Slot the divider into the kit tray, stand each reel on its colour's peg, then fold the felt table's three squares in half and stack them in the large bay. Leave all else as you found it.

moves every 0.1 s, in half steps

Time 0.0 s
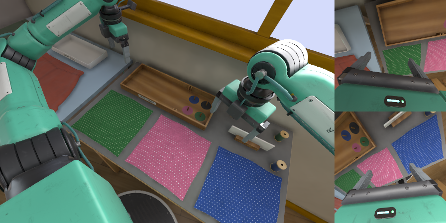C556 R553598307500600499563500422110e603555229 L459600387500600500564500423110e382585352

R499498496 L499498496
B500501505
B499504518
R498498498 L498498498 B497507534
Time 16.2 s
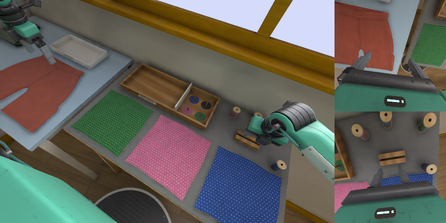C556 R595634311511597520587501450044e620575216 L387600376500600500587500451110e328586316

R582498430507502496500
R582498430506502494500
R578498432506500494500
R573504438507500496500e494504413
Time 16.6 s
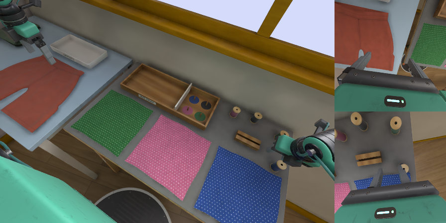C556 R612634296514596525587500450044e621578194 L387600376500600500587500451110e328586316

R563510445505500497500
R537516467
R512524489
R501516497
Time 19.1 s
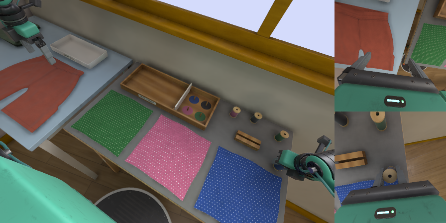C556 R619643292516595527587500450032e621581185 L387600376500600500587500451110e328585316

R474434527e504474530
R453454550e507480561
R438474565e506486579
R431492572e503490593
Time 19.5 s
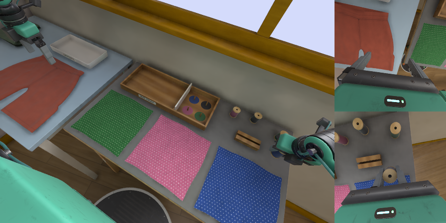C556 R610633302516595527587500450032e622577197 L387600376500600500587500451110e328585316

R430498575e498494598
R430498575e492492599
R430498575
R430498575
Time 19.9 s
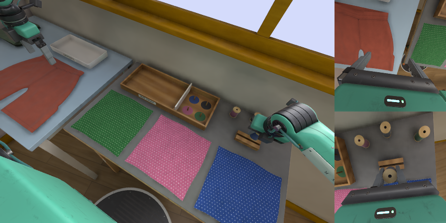C556 R594633319516595527587500450032e620575218 L387600376500600500587500451110e328586316

R432498574501500502500
R432498574
R430498575
R432498574
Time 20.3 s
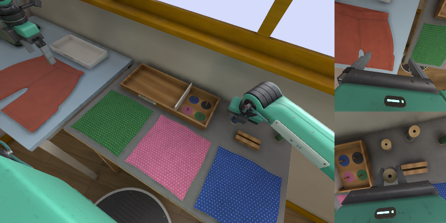C556 R579633336515595526587500450032e614575239 L387600376500600500587500451110e328586316

R429498573
R429498573e450492589
R432498574e444494587
R433498573
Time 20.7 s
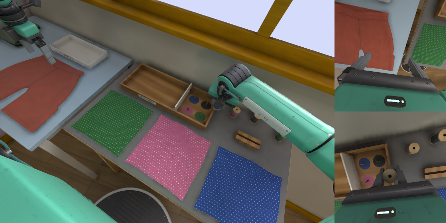C556 R564633353515595526587500450032e603574259 L387600376500600500587500451110e328585316

R433500573
R432500571
R441506562
R456514548
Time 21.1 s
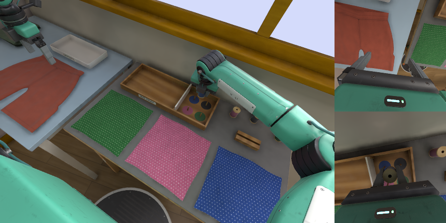C556 R549634369515595526586500450032e589575275 L387600376500600500587500451110e328585316

R475520526
R492522507
R501514497
R501504497
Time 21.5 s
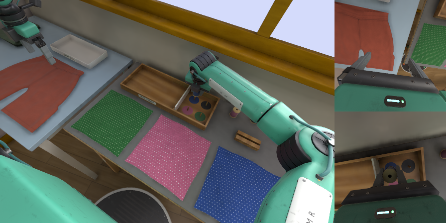C556 R546638373515595527587500450032e585577278 L387600376500600500587500451110e328585316

hold
hold
hold
hold
hold
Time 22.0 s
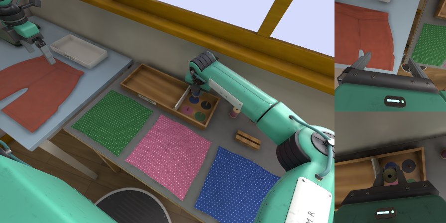C556 R546639373515595527587500450032e585578278 L387600376500600500587500451110e328585316

R502510499
R502524499
R502532499
R501530497
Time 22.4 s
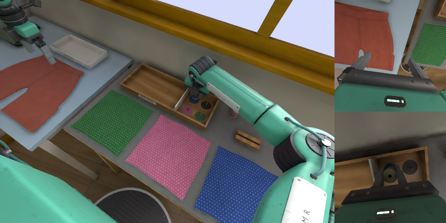C556 R546644373515595527587500450032e585580279 L387600376500600500587500451110e328585316

R501530497
R501528497
R501516497
hold
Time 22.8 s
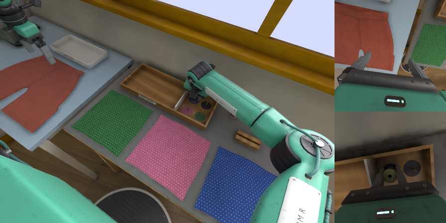C556 R546649373515595527587500450032e585583279 L387600376500600500587500451110e328585316

hold
R501500497500500500512
hold
hold
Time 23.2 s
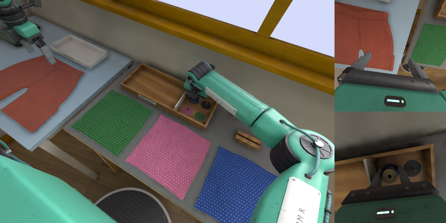C556 R546649373516595527587500450044e585583279 L387600376500600500587500451110e328585316

hold
R501486497
R501468497
R504448495
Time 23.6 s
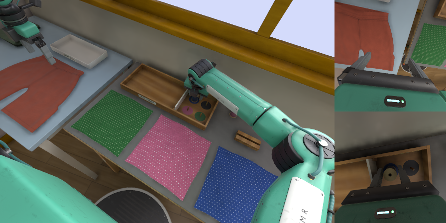C556 R546645373515595527587500450044e585581279 L387600376500600500587500451110e328585316

R514430492
R538432483503500498500
R573460470507500496500
R597484460509500495500
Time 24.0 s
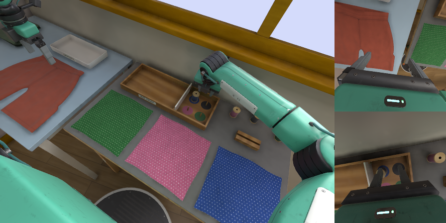C556 R558634369518594530587500450044e591575273 L387600376501600500587500451110e328585316

R605496458510500494500
R605498458510500494500
R603498459510500494500
R602496457509500495500
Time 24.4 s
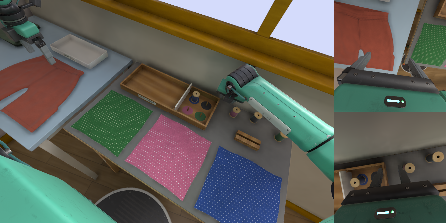C556 R580634360521590538587500450044e605575256 L387600376500600500587500451110e328585316

R602496457509500495500
R603498459510500494500
R605498458510500494500
R599500459509500495500
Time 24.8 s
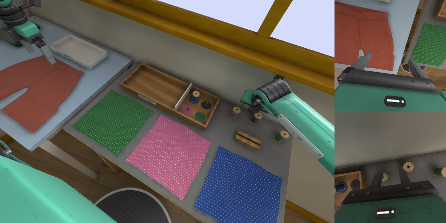C556 R603633351525586544587500450044e614577239 L387600376500600500587500451110e328586316

R589502463509502495500
R567510473507502496500
R533520486e506508483
R509522495e499502498
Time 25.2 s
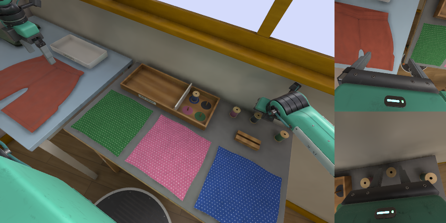C556 R615637346527584547587500450044e618579230 L387599376500600500587500451110e328585316

hold
hold
hold
hold
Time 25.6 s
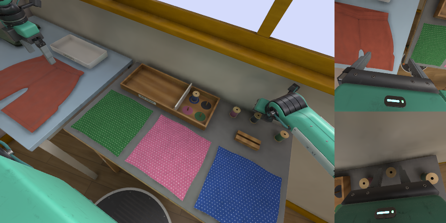C556 R615638346527584547586500450044e618579230 L387600376500600500587500451110e328586316

R503512501
R505526504
R502538503
R500544500
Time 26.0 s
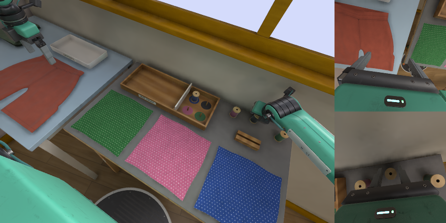C556 R615643347527584547586500450044e617581231 L387600376500600500587500451110e328586316

R501540497
R502528499
R499514498
hold
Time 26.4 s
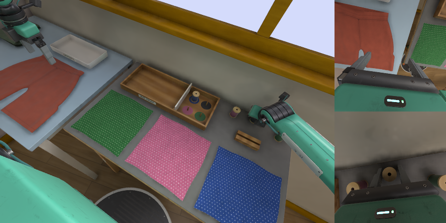C556 R615650347527584547586500450044e617584232 L387600376500600500587500451110e328586316

hold
hold
R501498497500500500460
R501498497500500500460
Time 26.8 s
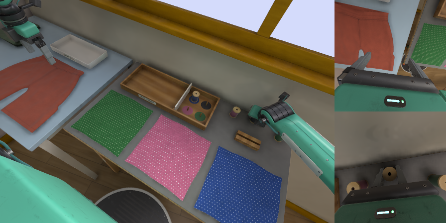C556 R615650347527584547586500450032e617584232 L387600376500600500587500451110e328586316

R501498497500500500468
hold
R502494499
R502480499
R499460498
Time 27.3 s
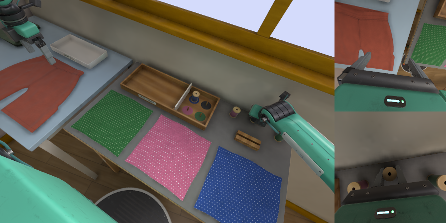C556 R616648347527584547586500450032e617584232 L387600376500600500587500451110e328586316

R495436499
R483424503
R452438513
R421462522
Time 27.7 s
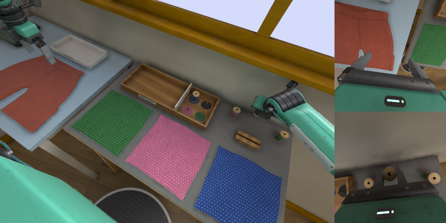C556 R610634349527584547586500450032e616578233 L387599376500600500587500451110e328586316

R404482530
R396494532
R396500532
R396500532e466492566
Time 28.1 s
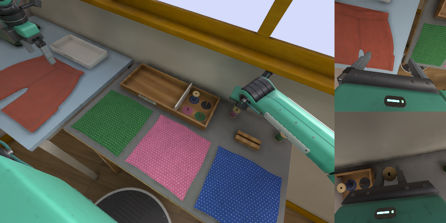C556 R588632356527584547586500450032e611577246 L387600376500600500587500451110e328586316

R395498530
R397498529
R409508527
R428514523
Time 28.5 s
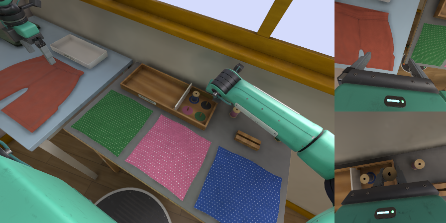C556 R566633364528584546586500450032e602576261 L387600376500600500587500451110e328586316

R458522511501498502500
R485526502
R499516498
hold
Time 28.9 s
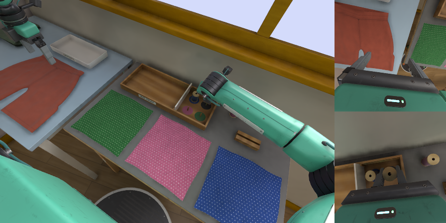C556 R561638365527584547587500450032e599578264 L387600376500600500587500451110e328585316

hold
hold
hold
hold
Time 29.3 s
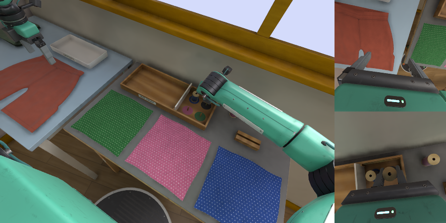C556 R560638366527584547587500450032e599578264 L387600376500600500587500451110e328586316

R502510499
R503522501
R501530502
R500532500
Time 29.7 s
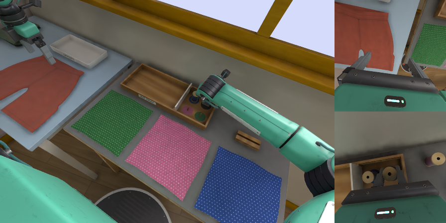C556 R561643366527584547587500450032e599581265 L387600376500600500587500451110e328585316

R501530497
R500526496
R501516497
hold
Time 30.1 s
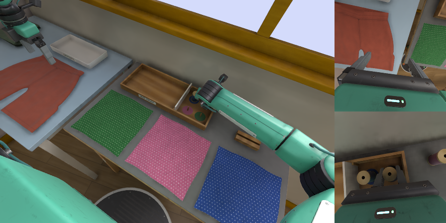C556 R561648366527584547587500450032e598584265 L387600376500600500587500451110e328585316

hold
R501500497500500500512
hold
hold
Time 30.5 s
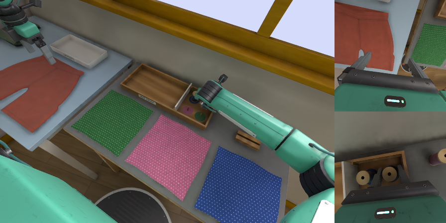C556 R561648366527584547587500450044e598584265 L387600376500600500587500451110e328585316

hold
R501494497
R501480497
R501464497
R502444496
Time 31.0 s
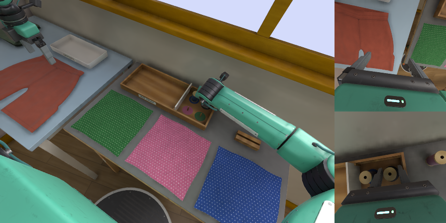C556 R561644366527584547587500450044e599582265 L387600376500600500587500451110e328585316

R511432491
R540444477498500501500
R568468461495500503500
R583486452495500503500
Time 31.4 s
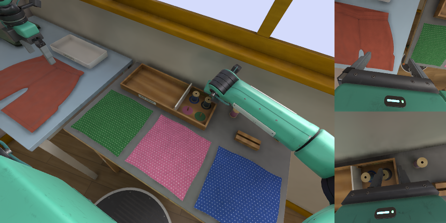C556 R569633362526585545587500450044e604576258 L387600376500600500587500451110e328586316

R588496449495500503500
R588500449493500504500
R588500449493500504500
R588498449495502503500
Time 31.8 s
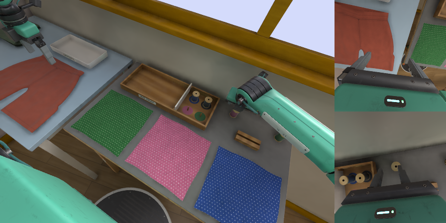C556 R588633351523588541587500450044e612576243 L387600376500600500587500451110e328586316

R588498449495502503500
R588500449495500503500
R588500449493500504500e518496443
R588500449493500504500
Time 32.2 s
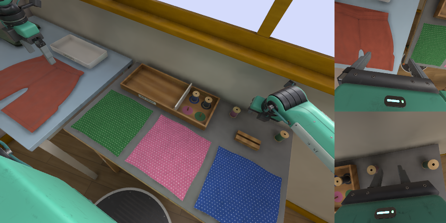C556 R608633340521590537587501450044e618576229 L387600376500600500587500451110e328586316

R589498451495500503500
R588500449494500501500
R587500450494500501500
R578504455495500503500
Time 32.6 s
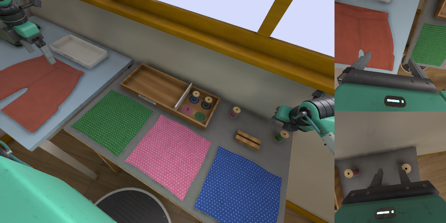C556 R627634329519592533587500450044e620577218 L387600376500600500587500451110e328586316

R564510463497500502500
R536518479498500501500
R513522490
R501514497
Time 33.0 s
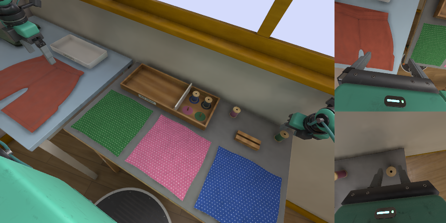C556 R636637324517593532587500451044e621579214 L387600376500600500587500451110e328586316

hold
R499498498
hold
R499500498
R499512498
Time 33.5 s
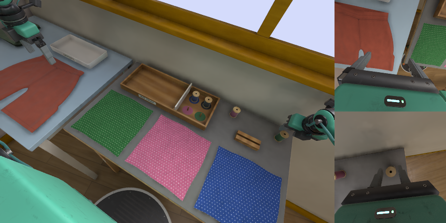C556 R636638324518593532587500450044e621579214 L387600376500600500587500451110e328586316

R497526499
R499540498
R501548497e500512512
R501542497
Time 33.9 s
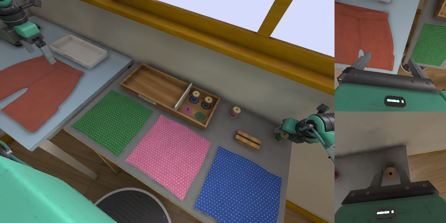C556 R636647324518593531587500450044e621582215 L387600376500600500587500451110e328586316

R499528498
R499514498
R499504498
hold
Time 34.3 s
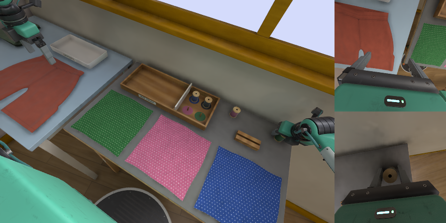C556 R636651324518593531587500450044e621583215 L387600376500600500587500451110e328586316

hold
R501496497500500500460
R501496497500500500460
R499498498500502500460
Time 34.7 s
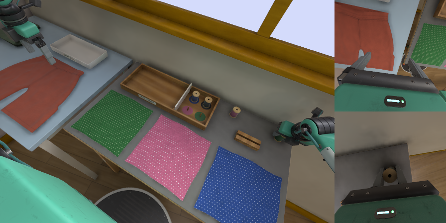C556 R636651324518593531587500450032e621583215 L387600376500600500587500451110e328586316

R499498498500500500490
R499496498500500500490
R501482497500500500490
R499462498
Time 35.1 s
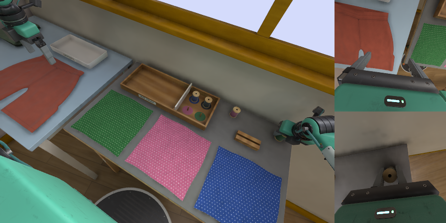C556 R636648324518593531587500450032e621583215 L387600376500600500587500451110e328586316

R497438499
R488426503
R459434510
R429454518
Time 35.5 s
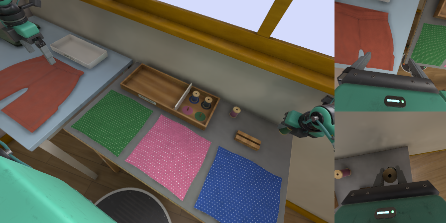C556 R630634326518593531587500450032e621578215 L387599376500600500587500451110e328586316

R410474524
R400492527e492488542
R400498527e490490547
R399498526e488494551
